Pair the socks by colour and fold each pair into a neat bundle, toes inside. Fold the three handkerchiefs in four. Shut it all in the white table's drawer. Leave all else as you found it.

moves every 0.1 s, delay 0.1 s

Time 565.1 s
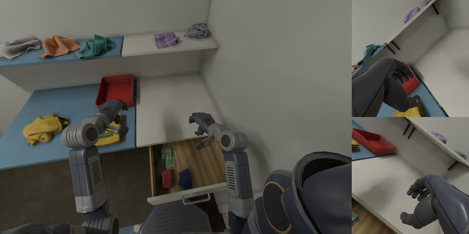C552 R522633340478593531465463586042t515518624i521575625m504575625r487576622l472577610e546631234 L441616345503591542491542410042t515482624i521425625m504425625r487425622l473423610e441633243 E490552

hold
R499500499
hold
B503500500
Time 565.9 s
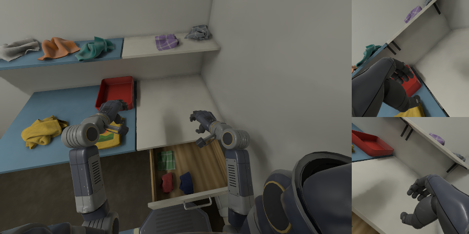C551 R523632349478592532465462585042t515518624i521575625m504575625r487576622l472577610e547631244 L441616352503590543492543410042t515482624i521425625m504425625r487425622l473423610e442633250 E490552

B551500500
B549500500
B543500500
B534500500
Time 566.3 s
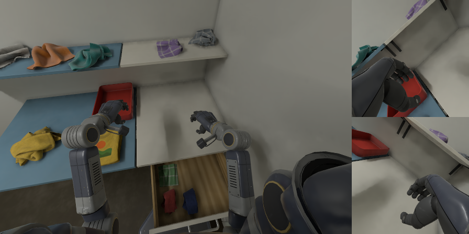C552 R521633341478592531465463586042t515518624i521575625m504575625r487576622l472577610e545631232 L439616345503591542492542410042t515482624i521425625m504425625r487425622l473423610e440633239 E490552

B521500500
hold
hold
hold
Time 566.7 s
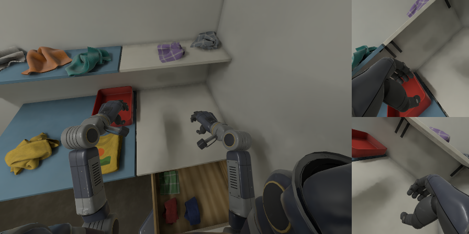C553 R528635335478593531465463586042t515518624i521575625m504575625r487576622l472577610e551633228 L446619338503591542492542410042t515482624i521425625m504425625r487425622l473423610e447635235 E490552

hold
hold
hold
hold
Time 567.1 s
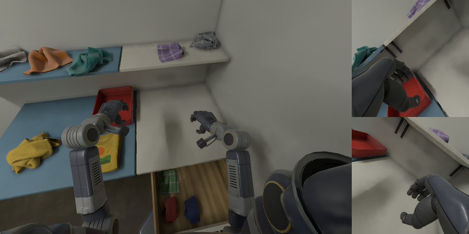C552 R523635337478592531465462586042t515518624i521575625m504575625r487576622l472577610e546634231 L441618340503591542491542410042t515482624i521425625m504425625r487425622l473423610e442635238 E490552

hold
hold
hold
L504495503501500500500t500505500i500495500m500495500r500495500l500494500
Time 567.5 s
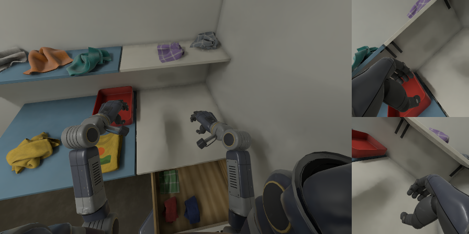C552 R523635337478592531465462586042t515518624i521575625m504575625r487576622l472577610e546634230 L441618340503591542492542410042t515482624i521425625m504425625r487425622l473423610e442635238 E490552

L510489506502499500500t500512500i500488500m500488500r500488500l500488500
L516485509503498499500t500511500
L519481512503498499500
L522478515504498500500
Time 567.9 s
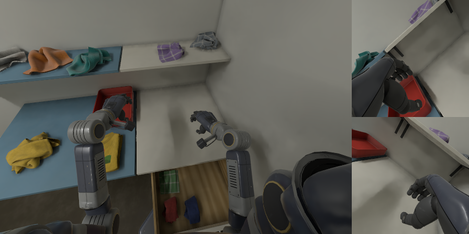C552 R523635337478592531465463586042t515518624i521575625m504575625r487576622l472577610e546634230 L447613344503589545494545411063t515492624i521414625m504414625r487414622l473411609e441634241 E490552

L523477518504498500500
L523478519504498499500
L523478519504498499500
L523478520505498499500
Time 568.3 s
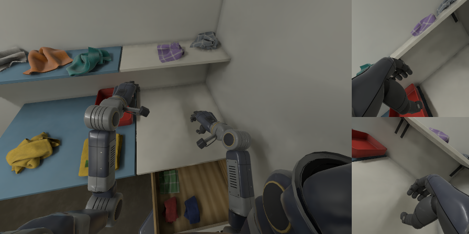C552 R523635337478592531465463586042t515518624i521575625m504575625r487576622l472577610e546634230 L457603353502587550497550414066t515494624i521413625m504413625r487413622l473412610e442632253 E490552

L523479521505498500500
L523479521505497500500
L523479522505497500500
L523478523505497500500
